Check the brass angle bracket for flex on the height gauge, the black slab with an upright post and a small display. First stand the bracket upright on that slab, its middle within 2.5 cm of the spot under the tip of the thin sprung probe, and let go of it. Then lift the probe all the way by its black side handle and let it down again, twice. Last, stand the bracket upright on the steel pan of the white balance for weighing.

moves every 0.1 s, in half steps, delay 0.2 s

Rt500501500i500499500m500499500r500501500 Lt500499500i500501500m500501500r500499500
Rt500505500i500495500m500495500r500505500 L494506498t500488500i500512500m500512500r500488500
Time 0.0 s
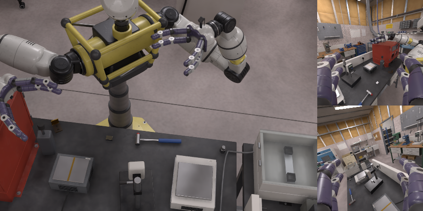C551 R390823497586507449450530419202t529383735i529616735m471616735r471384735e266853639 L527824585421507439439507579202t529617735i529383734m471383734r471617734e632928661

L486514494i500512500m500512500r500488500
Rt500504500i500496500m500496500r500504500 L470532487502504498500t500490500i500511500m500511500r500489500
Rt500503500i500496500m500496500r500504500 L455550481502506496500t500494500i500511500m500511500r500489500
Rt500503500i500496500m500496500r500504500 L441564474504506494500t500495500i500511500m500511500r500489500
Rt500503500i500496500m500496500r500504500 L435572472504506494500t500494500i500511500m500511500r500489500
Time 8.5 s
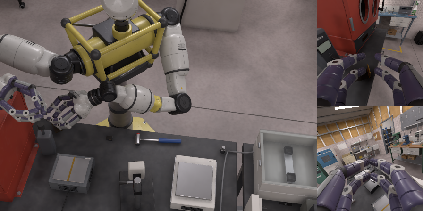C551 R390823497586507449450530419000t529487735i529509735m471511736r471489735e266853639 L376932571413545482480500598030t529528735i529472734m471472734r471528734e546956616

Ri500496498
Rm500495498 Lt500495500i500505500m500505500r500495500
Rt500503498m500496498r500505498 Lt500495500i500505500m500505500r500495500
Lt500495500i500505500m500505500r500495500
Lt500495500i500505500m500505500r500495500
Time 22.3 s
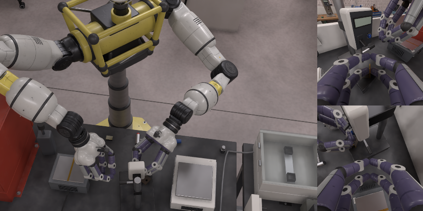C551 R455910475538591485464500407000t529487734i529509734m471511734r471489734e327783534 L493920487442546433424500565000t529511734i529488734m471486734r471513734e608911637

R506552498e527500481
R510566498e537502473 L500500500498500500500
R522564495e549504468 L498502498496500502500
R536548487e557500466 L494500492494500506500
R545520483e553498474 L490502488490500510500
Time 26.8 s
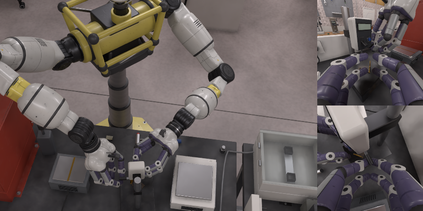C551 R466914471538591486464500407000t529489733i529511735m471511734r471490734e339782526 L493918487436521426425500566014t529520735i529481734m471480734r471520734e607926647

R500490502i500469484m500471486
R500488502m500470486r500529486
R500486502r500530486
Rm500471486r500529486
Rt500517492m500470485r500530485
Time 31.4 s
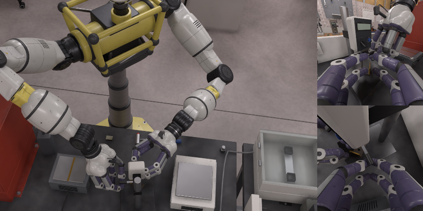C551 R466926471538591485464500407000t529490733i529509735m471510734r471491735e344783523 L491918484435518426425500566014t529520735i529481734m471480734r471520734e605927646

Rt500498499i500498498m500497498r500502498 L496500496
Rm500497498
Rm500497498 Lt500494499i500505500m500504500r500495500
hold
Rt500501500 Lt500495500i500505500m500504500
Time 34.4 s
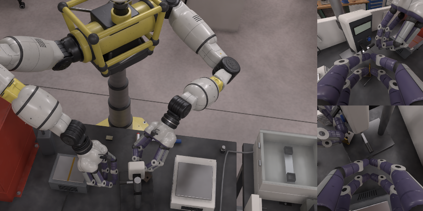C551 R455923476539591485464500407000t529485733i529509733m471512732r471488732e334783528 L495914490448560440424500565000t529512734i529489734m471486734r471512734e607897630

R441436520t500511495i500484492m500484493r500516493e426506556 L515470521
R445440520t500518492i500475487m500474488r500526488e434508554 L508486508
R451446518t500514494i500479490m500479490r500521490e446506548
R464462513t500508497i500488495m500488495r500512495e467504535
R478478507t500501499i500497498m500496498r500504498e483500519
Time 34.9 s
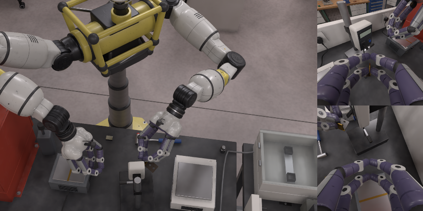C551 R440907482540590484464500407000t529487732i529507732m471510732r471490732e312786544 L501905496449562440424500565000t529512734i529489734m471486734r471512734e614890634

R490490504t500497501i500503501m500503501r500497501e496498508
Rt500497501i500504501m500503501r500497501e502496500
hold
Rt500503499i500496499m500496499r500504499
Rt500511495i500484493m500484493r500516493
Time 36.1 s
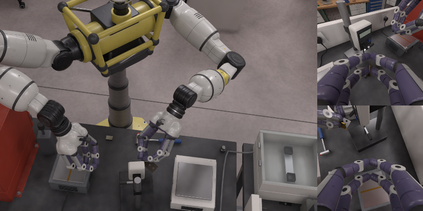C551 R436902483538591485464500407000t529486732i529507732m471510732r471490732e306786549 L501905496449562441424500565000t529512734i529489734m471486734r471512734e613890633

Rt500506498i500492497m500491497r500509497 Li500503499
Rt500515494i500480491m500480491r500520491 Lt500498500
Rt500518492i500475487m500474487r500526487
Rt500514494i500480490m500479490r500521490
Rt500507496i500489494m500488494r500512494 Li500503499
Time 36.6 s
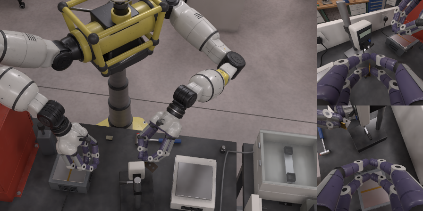C551 R436902483538591485464500407000t529486732i529507732m471510732r471490732e306786549 L501905496448562441424500565000t529512734i529489734m471486734r471512734e613890633

Rt500501499i500497498m500497498r500503498
Rt500496501i500504501m500503501r500497501
Rm500503501r500497501
L506498498
Rt500507497i500491496m500490496r500510496 L518496497500496500500
Rt500515493i500479490m500479490r500521490 L540490491500488500500
R500500500t500518493i500475488m500475488r500525488 L562484486500482500500
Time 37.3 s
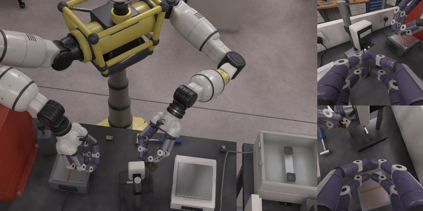C551 R436902483538591485464500407001t529483733i529510733m471513733r471487733e306786549 L501905495449562440424500565000t529511734i529489734m471486734r471512734e614890633

Rt500511496i500485493m500484493r500516493 L583480483500476500500
Rt500504498i500493497m500492497r500508497 L593482479500474500500
Rt500498501i500502501m500501501r500499501 L597486477498472500500
Rt500496501i500504502m500503501r500497501 L595492477498472500500
Rm500503501r500497501 L591502479500472498500
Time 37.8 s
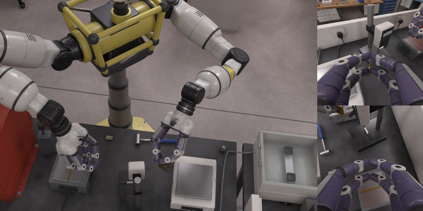C551 R436902483538591485464500407000t529486732i529507732m471510732r471490732e306787549 L521901491461562432413500550000t529511734i529489734m471486734r471512734e619887638

Rt500501499i500498499m500497499r500503499 L587508479500472498500e512504514
Rt500511495i500485493m500485493r500515493 L583514479500474498500
Rt500519492i500474487m500474487r500526487 L575522478498476498500
Rt500514494i500480490m500479490r500521490 L557530480498482498500
Rt500507497i500489495m500488495r500512495 L527542485500490500500
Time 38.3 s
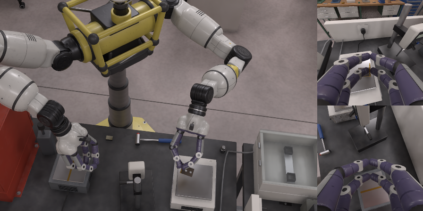C551 R436902483538591485464500407000t529486732i529507732m471510732r471490732e306787550 L545903484478562425404499528000t529511734i529489734m471486734r471512734e623887643

Rt500501500i500498499m500497499r500503499 L506544492
Rt500496501i500504501m500504501r500496501 L498534504
Ri500504501 L500518510498498498500
Ri500503501
Rt500507497i500491496m500490496r500510496 Lt500500499i500501500m500502499r500499499
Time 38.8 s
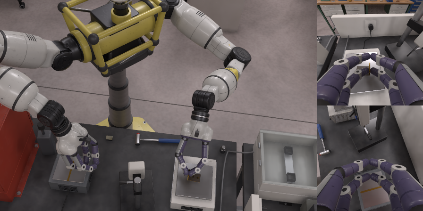C551 R436902483538591485464500407000t529485732i529509733m471512732r471488732e306787550 L551912482483562423402500522000t529511734i529489734m471486734r471512734e623892644

Rt500515494i500479490m500478490r500522490 L500504498t500507500i500494500m500496500r500505500
Rt500518493i500475488m500475488r500525488 Lt500514500i500487500m500489500r500513500
Rt500511496i500484493m500484493r500516493 Lt500515500i500484500m500487500r500515500
Rt500504499i500492497m500493497r500507497 Lt500510500
Rt500498501i500501501m500501501r500499501
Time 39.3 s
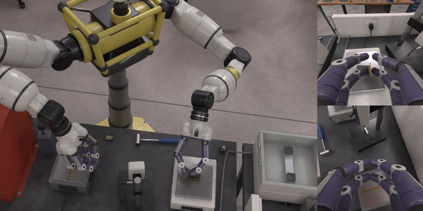C551 R436902483538591485464500407000t529488732i529507732m471510731r471490731e306787550 L551912483483561423402500521015t529521734i529481734m471480734r471520734e624892645

Rt500496501i500503501m500504501r500496501
Ri500503501m500503501r500497501
hold
Rt500507497i500490496m500490496r500510496
Rt500516494i500479490m500478491r500522491
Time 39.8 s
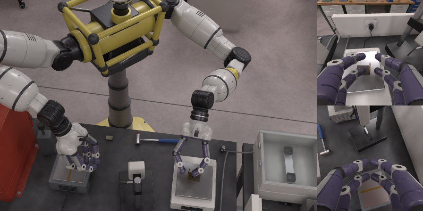C551 R436902483538591485464500407001t529484733i529510733m471513733r471487733e306787550 L551912483483561423402500521031t529528734i529472734m471472734r471528734e624892645

Rt500518492i500475487m500475488r500525488
Rt500511495i500484492m500484492r500516492 L502494506t500502500i500498500m500497500r500502500
Rt500504498i500492497m500492497r500508497 L504484514
Rt500498501i500501501m500501501r500499501 L505468524t500512500i500487500m500487500r500513500
Rt500496501i500504501m500503501r500496501 L507452536502500500500t500513500i500487500m500487500r500513500
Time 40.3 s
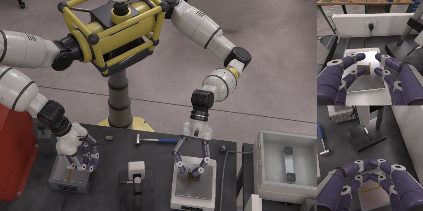C551 R436902483538591485464500407000t529487732i529507732m471510732r471490732e306787550 L551911483483561423402500521033t529529734i529471734m471471734r471529734e624892645

Rm500503501 L509434544506500498500r500511500
Rt500501499i500498498m500497498r500503498 L511422546510502498500
Rt500511495i500485493m500485493r500516493 L511416546514502498500
Rt500519492i500474487m500474487r500526487 L509414544516502497500
Rt500514494i500480490m500479490r500521490 L507426536514500496500
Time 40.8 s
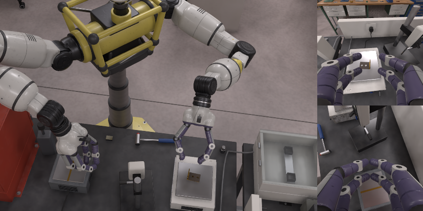C551 R436902483538591485464500407000t529485732i529509732m471512732r471488732e306787550 L554896494484564425402500521059t529542734i529458734m471458734r471542734e629884649

Rt500507497i500489495m500488495r500512495 L505448524510500498500
Rt500501500i500498500m500497499r500503499 L504472514508500498500
Rt500496501i500504502m500504501r500496501 L502490504
Ri500504502r500496501
hold
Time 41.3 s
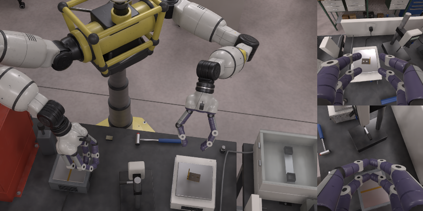C551 R436902483538591485464500407000t529486732i529508732m471511732r471489732e306787550 L555883502485570430402500521059t529542734i529458734m471457734r471543734e631871649

Rt500507497i500491496m500490496r500510496
Rt500515494i500479490m500478491r500522491
Rt500518493i500475487m500475488r500525488
Rt500512495i500482491m500482492r500518492
Rt500505498i500491496m500491496r500509496
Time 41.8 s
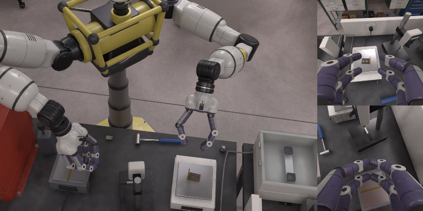C551 R436902483538591485464500407000t529487731i529507732m471510731r471490731e306787550 L555883501485571431402500521059t529542734i529458734m471457734r471543734e630870648

Rt500499500i500499500m500499500r500501500
Rt500496501i500504501m500504501r500496501
hold
Ri500502501r500498501
Rt500500501i500500501m500500501r500500501
Rt500501500i500498500m500498500r500502500
Rt500502501r500503500
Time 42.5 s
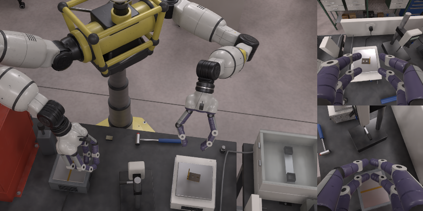C551 R436902483538591485464500407002t529484733i529511733m471514732r471487733e306787550 L555883501485571431402500521059t529542734i529458734m471457734r471543734e630870648

Rt500502500i500498500m500497500r500503500
Rt500502500i500498500
Rr500502500
Rm500498500
Rt500502500i500498499
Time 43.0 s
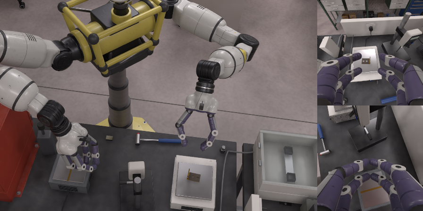C551 R436902483538591485464500407000t529485733i529509734m471512733r471488734e306787550 L555883501485571431402500521059t529542734i529458734m471457734r471543734e630870648

Rm500497499r500503499
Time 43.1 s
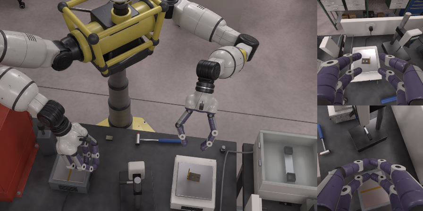C551 R436902483538591485464500407000t529485733i529509734m471512733r471488734e306787550 L555883501485571431402500521059t529542734i529458734m471457734r471543734e630870648

hold
hold
hold
Ri500497499
hold
hold
hold
hold
hold
hold
Rm500497499r500503499
done
